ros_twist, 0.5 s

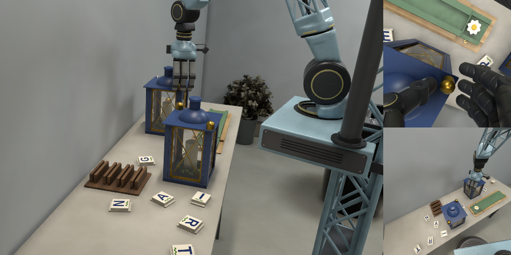R 610 -51 235, 0 0 -100, -66 76 0, 34, tips 0 -29 176, 30 27 178, 0 28 178, -30 27 178. Camera -131 1209 651, 44 -81 -38, -87 -50 7

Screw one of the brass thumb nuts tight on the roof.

twist: {linear: {x: 0.000, y: 0.001, z: -0.001}, angular: {x: 0.00, y: 0.00, z: 0.00}}
gripper: {position: 0.024}
thumb: {thumb_x: 0.000, thumb_y: 0.010, thumb_z: 0.000}
index: {index_x: 0.000, index_y: -0.007, index_z: 0.000}
middle: {middle_x: 0.000, middle_y: -0.010, middle_z: 0.000}
ring: {ring_x: 0.000, ring_y: -0.007, ring_z: 0.000}
